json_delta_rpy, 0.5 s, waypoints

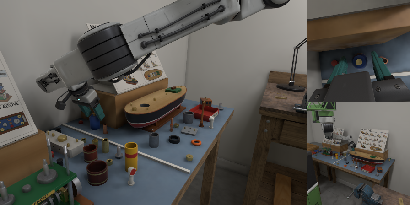R 851 -90 61, -9 -46 -88, -98 18 0, 60. Base. Camera 397 559 376, 29 -90 -32, -95 -31 3

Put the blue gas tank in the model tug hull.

{"arm": {"position": {"x": 0.0, "y": 0.1, "z": -9.9}, "rotation": {"roll": 0.0, "pitch": -0.1, "yaw": 0.2}}, "base": {"forward": 0.0, "left": -0.2, "turn_left": 0.0}}
